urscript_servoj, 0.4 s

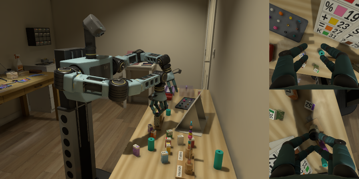R joints 80 -11 -83 67 -102 94 92, 432 135 98, 0 1 -100, -96 28 0, 17, tips 19 -17 130, 19 16 131, -19 5 127, -19 -5 127. L joints -12 96 17 124 -100 80 -31, 442 387 171, 32 13 -94, 38 -93 0, 33, tips 19 25 131, 19 -25 131, -19 -25 131, -19 25 131. Torso joints 656. Base. Camera 826 -926 575, -45 85 -28, 89 46 -1
servoj([1.4033, -0.1874, -1.4521, 1.1640, -1.7838, 1.6322, 1.6142]) # right
rq_move(216) # right
set_thumb([0.019, -0.017, 0.130]) # right
set_index([0.019, 0.016, 0.131]) # right
set_middle([-0.019, 0.005, 0.127]) # right
set_ring([-0.019, -0.005, 0.127]) # right
servoj([-0.2113, 1.6698, 0.2889, 2.1591, -1.7527, 1.3922, -0.5445]) # left
rq_move(179) # left
set_thumb([0.019, 0.025, 0.131]) # left
set_index([0.019, -0.025, 0.131]) # left
set_middle([-0.019, -0.025, 0.131]) # left
set_ring([-0.019, 0.025, 0.131]) # left
set_torso([0.656])
set_base([0.000, 0.000, 0.0000])

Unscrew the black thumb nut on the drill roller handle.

servoj([1.4143, -0.1505, -1.4792, 1.2671, -1.7570, 1.6292, 0.6742]) # right
rq_move(249) # right
set_thumb([0.019, 0.003, 0.121]) # right
set_index([0.019, -0.014, 0.115]) # right
set_middle([-0.019, -0.013, 0.116]) # right
set_ring([-0.019, 0.013, 0.116]) # right
set_index([0.019, -0.025, 0.132]) # left
set_middle([-0.019, -0.025, 0.132]) # left
set_ring([-0.019, 0.025, 0.132]) # left
